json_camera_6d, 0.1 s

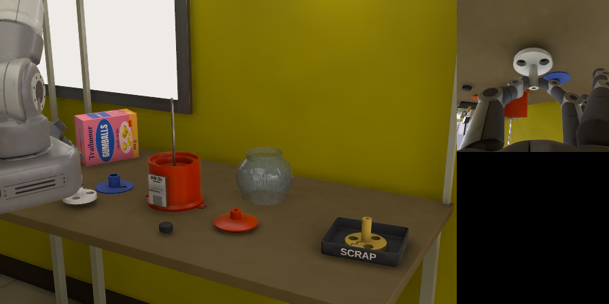R -398 67 1592, 51 73 45, -34 -31 89, 13, tips 0 -18 175, 30 116 164, 0 19 177, -30 113 166. Camera 591, -1 -96 -29
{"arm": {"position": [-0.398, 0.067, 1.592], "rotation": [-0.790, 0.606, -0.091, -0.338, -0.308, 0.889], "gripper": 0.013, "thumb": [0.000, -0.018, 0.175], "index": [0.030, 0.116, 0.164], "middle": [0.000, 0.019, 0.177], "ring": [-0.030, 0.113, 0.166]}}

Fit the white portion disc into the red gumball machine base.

{"arm": {"position": [-0.391, 0.037, 1.582], "rotation": [-0.791, 0.606, -0.091, -0.338, -0.308, 0.890], "gripper": 0.000, "thumb": [0.000, 0.002, 0.165], "index": [0.030, 0.108, 0.170], "middle": [0.000, -0.014, 0.161], "ring": [-0.030, 0.107, 0.171]}}
